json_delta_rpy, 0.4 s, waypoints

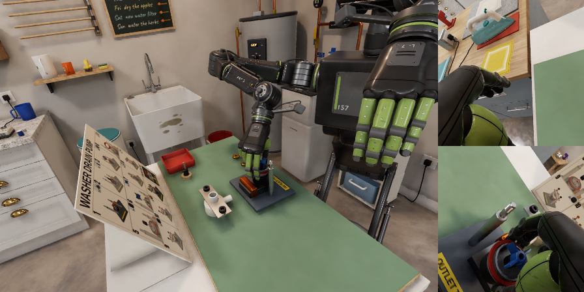R 437 -174 87, 1 1 -100, 99 12 1, 51, tips 15 13 125, 24 81 126, 6 77 125, -10 40 66, -21 39 60. L 527 94 304, 0 0 -100, -100 0 0, 96, tips 15 12 123, 21 -106 124, 4 -106 125, -13 -107 122, -28 -104 102. Base. Camera 911 131 496, -62 -61 -49, -64 76 -12

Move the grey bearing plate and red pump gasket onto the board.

{"right": {"position": {"x": -0.6, "y": 0.0, "z": 0.0}, "rotation": {"roll": 0.0, "pitch": -0.1, "yaw": 0.0}, "grip": 0.47, "thumb": {"thumb_x": 0.0, "thumb_y": 5.1, "thumb_z": 0.0}, "index": {"index_x": -0.4, "index_y": -0.4, "index_z": 0.0}, "middle": {"middle_x": -0.1, "middle_y": -2.6, "middle_z": 0.1}, "ring": {"ring_x": -0.1, "ring_y": 0.1, "ring_z": -0.6}, "little": {"little_x": 0.2, "little_y": -0.1, "little_z": 0.0}}, "left": {"position": {"x": -0.1, "y": -0.2, "z": 0.1}, "rotation": {"roll": 0.0, "pitch": -0.1, "yaw": 0.0}}, "base": {"forward": -0.1, "left": 0.1, "turn_left": 0.0}}
